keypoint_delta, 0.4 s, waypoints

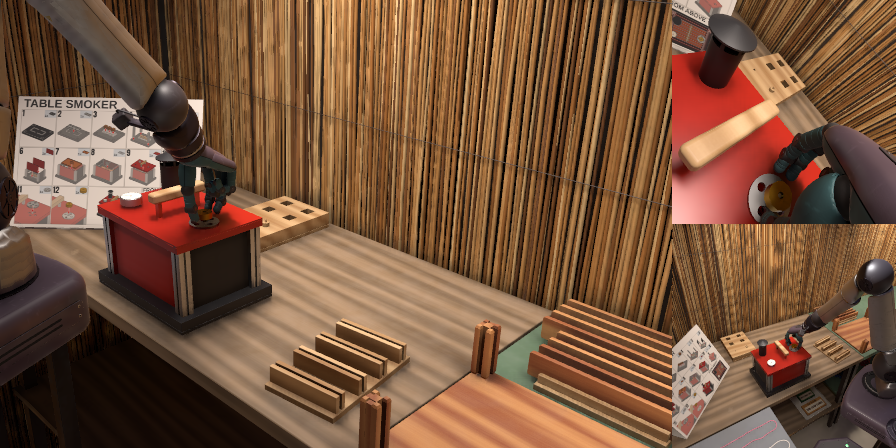R -218 467 1163, 0 100 -1, 41 1 91, 39, tips 15 20 124, 24 74 125, 6 74 125, -10 40 66, -21 39 59. Base. Camera 654, 1 39 92, 100 -2 0

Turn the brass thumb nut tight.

R501499497557500503440499502t500500500i500501500m500500500r500500499l500500500 B500500500
